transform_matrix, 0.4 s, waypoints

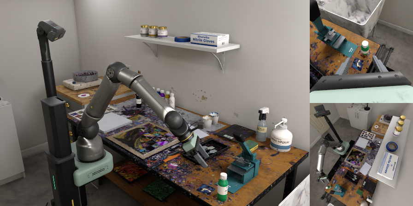R 250 -617 175, 35 -51 -78, -83 -56 -1, 67. Base. Camera -625 -1269 836, 63 70 -35, 74 -68 -2
matrix: 0.435 -0.830 0.349 0.250 -0.653 -0.558 -0.512 -0.617 0.620 -0.005 -0.785 0.175; gripper: 0.067
base: 0.000 0.000 0.000

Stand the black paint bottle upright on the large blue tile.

matrix: 0.527 -0.745 0.409 0.285 -0.589 -0.667 -0.456 -0.524 0.612 -0.001 -0.791 0.187
